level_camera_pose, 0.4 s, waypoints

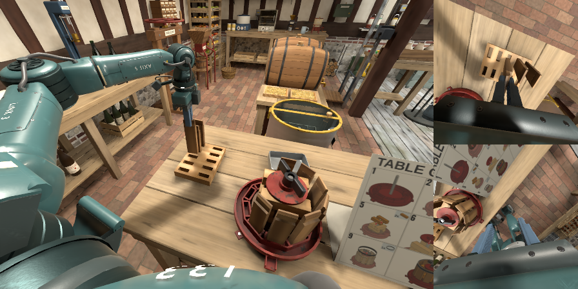R 347 163 31, 1 100 -1, 56 -1 -83, 52. L -98 323 508, 0 100 0, 20 0 98, 7. Base. Head 29 40. Camera 531, 0 64 76, 100 0 0
R587541258501600499556499417052 L476581377500600500520500598007 B500500500 E500500

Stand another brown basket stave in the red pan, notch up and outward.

L488571360500600499469501595000
